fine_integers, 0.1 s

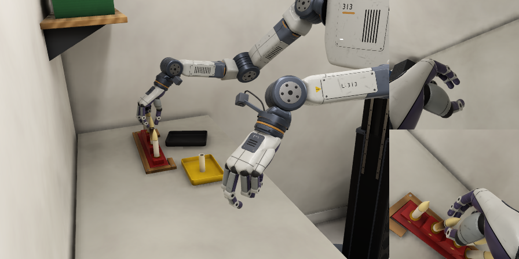R 589 -535 146, 0 0 -100, 98 -21 0, 21, tips 15 28 125, 24 64 126, 6 64 125, -10 41 62, -22 40 56. L 772 159 228, 0 0 -100, -100 -5 0, 30, tips 15 -24 125, 24 -69 125, 6 -69 125, -10 -40 66, -22 -39 59. Base. Camera 1228 636 648, -54 -75 -38, -80 60 -5
58857,-53514,14585,-24382,-19783,-16,2103,1521,2844,12452,2398,6448,12558,622,6445,12483,-1035,4062,6163,-2207,3961,5605,77235,15866,22772,22766,-21611,22,2981,1466,-2434,12457,2357,-6926,12545,607,-6904,12519,-994,-4016,6600,-2170,-3937,5913,0,0,0

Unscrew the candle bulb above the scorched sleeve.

58951,-53553,14585,-28388,-13422,-22,2101,1524,2830,12454,2397,6439,12557,624,6454,12481,-1035,4063,6363,-2173,3960,5778,77230,15840,22731,22767,-21615,13,2972,1479,-2409,12460,2356,-6934,12599,631,-6939,12573,-989,-3987,6571,-2151,-3942,5909,2,14,-3
